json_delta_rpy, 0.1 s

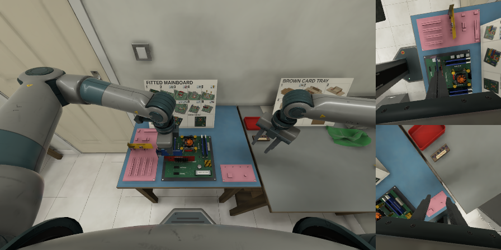R 435 -332 173, 0 0 -100, -71 -71 0, 50. L 409 76 185, 0 1 -100, 100 0 0, 0. Base. Head 0 52. Camera 130 -2 720, 61 0 -79, 0 -100 0

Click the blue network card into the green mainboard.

{"left": {"position": {"x": -1.5, "y": -1.9, "z": -17.6}}}
